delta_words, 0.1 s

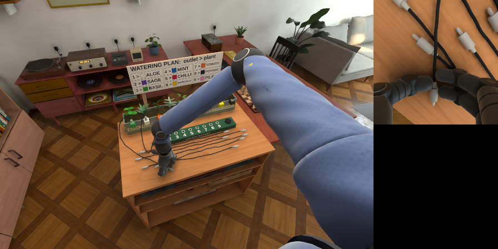R -116 916 507, -1 100 9, 45 -7 89, 5, tips 0 -16 159, 15 9 161, -15 15 160. Base. Camera 920, 0 73 68, 100 0 0

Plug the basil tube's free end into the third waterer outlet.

R down 1 close 2t500499500i500494500m500500500 B500500500
